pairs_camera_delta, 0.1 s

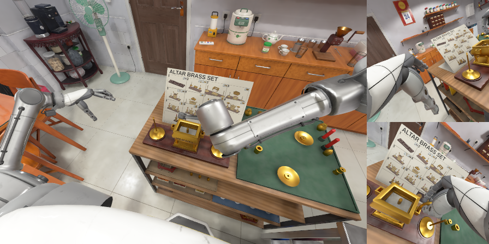R 89 17 598, -5 58 81, 33 -76 56, 5, tips 17 39 134, 26 62 135, 7 58 136, -11 46 62. L -373 -63 672, 44 47 77, -55 81 -18, 104, tips 9 10 133, 25 -112 135, 6 -113 135, -11 -113 131. Base. Camera 659, 0 -63 -78

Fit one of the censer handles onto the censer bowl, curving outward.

R: position x=+1 y=+4 z=+2 rotation rx=-0.7 ry=-0.2 rz=+0.5 grip=-5 thumb thumb_x=+0 thumb_y=+7 thumb_z=-2 index index_x=-1 index_y=-5 index_z=-2 middle middle_x=+0 middle_y=-2 middle_z=-1 ring ring_x=+0 ring_y=-1 ring_z=+0 | L: position x=+0 y=+0 z=+0
